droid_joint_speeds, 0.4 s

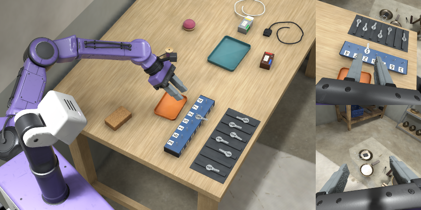R joints 10 18 -100 133 -14 130 -94, 260 -653 1063, 68 -52 -52, -39 -86 35, 94. L joints 116 40 42 78 -5 -46 122, 647 181 958, 29 -63 -72, -91 -41 0, 29. Torso joints 734. Base. Camera -157 -676 2365, 39 48 -78, 74 -67 -4

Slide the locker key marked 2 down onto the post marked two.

done
